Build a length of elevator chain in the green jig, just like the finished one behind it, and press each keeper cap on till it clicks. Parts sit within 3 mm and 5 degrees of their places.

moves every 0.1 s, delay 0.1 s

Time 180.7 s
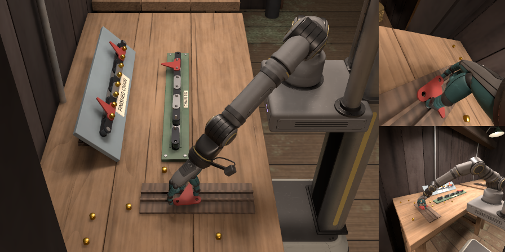C542 R497738449500600500409500460037t513504605i513572605m505537562e573654507

Rt500501500i500497500
Rt500507500i500492499m500500499
Rt501514500i501487499m500500497
hold
Rt500515499i501486499m500500497
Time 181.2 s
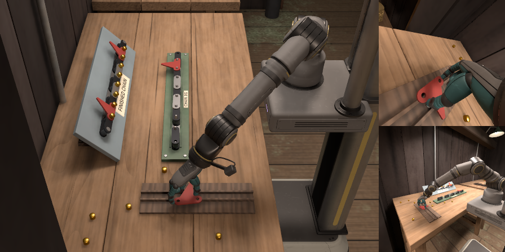C542 R497738449500600500409500460036t513504605i513570605m505537560e573654507

Rm500500497
hold
Rt501514499m500500498
hold
Rm500500498
hold
R500492502500499499500
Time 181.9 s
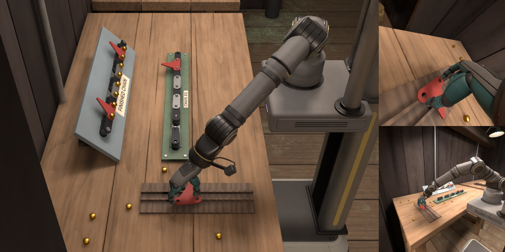C542 R497738449500600500409500460035t513506605i512570605m505537555e573654507

R499480503500498499500m500501499
R498470512500491499500
R496466526500481500500
R494471543500472500500
R493479556500465500500e457455571
